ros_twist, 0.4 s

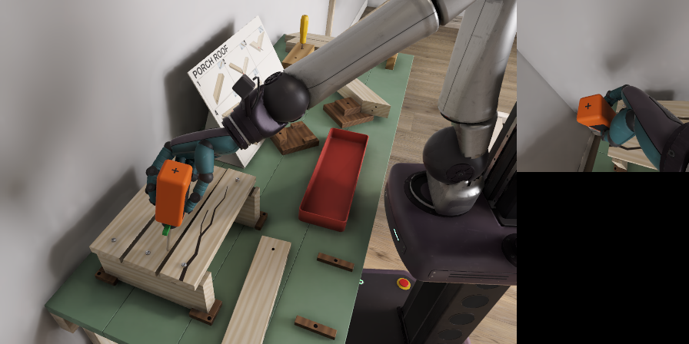R 571 205 298, 28 77 -58, 94 -35 0, 32, tips -3 24 121, 24 68 125, 8 74 126, -10 43 56, -22 42 51. Base. Camera 420 599 721, 3 -74 -67, -100 -5 0

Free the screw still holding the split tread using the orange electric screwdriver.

twist: {linear: {x: 0.001, y: 0.000, z: 0.000}, angular: {x: 0.00, y: 0.00, z: 0.00}}
gripper: {position: 0.020}
thumb: {thumb_x: 0.014, thumb_y: 0.002, thumb_z: -0.001}
index: {index_x: 0.000, index_y: 0.002, index_z: 0.002}
middle: {middle_x: 0.000, middle_y: -0.001, middle_z: -0.003}
ring: {ring_x: 0.000, ring_y: 0.000, ring_z: 0.000}
little: {little_x: 0.000, little_y: 0.000, little_z: 0.000}
cmd_vel: {linear: {x: 0.000, y: 0.000}, angular: {z: 0.000}}
